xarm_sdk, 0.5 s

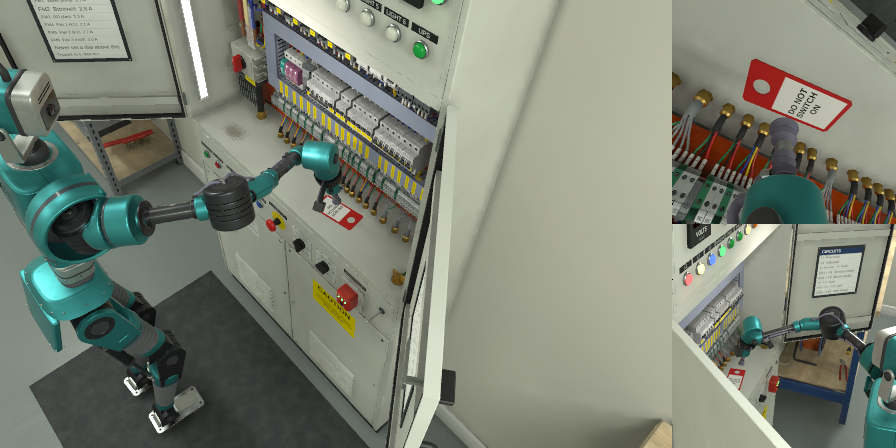R 564 -344 1002, 22 -6 -97, -70 69 -20, 40. Camera -99 -1053 2087, 43 46 -77, 75 -66 2
arm.set_servo_cartesian([564.5, -344.0, 1001.7, -168.6, 6.3, -133.4])
arm.set_gripper_position(850)

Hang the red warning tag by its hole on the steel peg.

arm.set_servo_cartesian([574.8, -348.3, 969.7, -171.7, 4.8, -133.2])
